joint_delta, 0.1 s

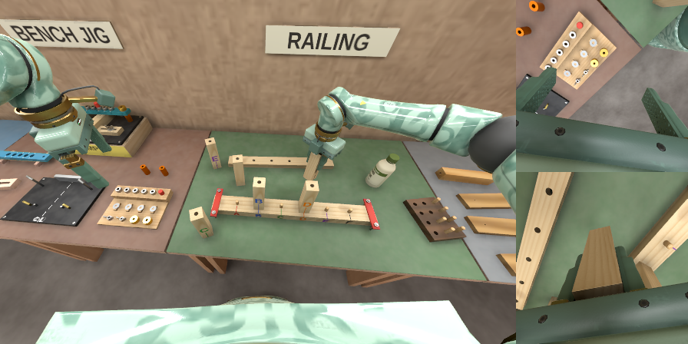R joints 87 36 -96 84 -123 94 72, 524 -205 960, 0 0 -100, -77 -63 0, 35. L joints 78 69 -61 114 139 -133 26, 406 352 1105, -1 0 -100, -92 -40 1, 110. Torso joints 387. Base. Head -1 52. Camera 125 -2 1417, 62 -1 -78, -2 -100 0

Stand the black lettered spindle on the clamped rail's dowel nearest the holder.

R501541507508495510552466 L500500500501500500501500
